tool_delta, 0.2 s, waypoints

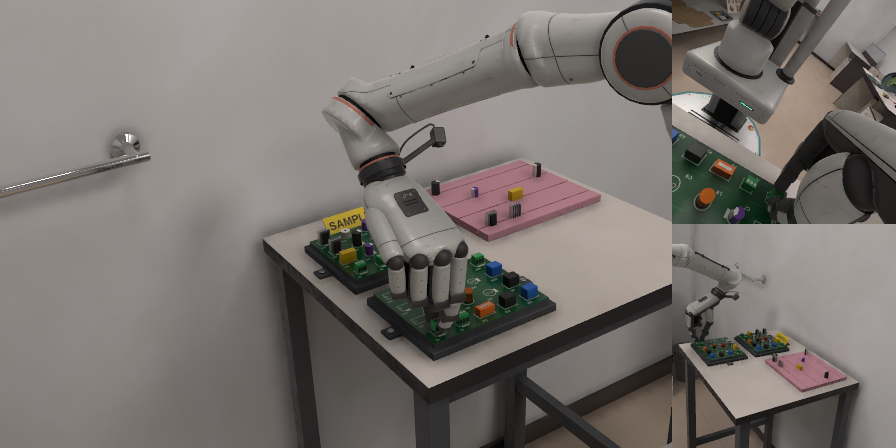R 89 604 931, 3 100 -4, 43 -5 -90, 0, tips 21 53 176, 23 81 177, 9 63 89, -14 61 80, -31 59 72. Base. Camera 654, -4 44 90, 100 8 0

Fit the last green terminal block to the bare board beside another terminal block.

R501500503t502515495i502486495m500499500r500500500l501500500 B500500500
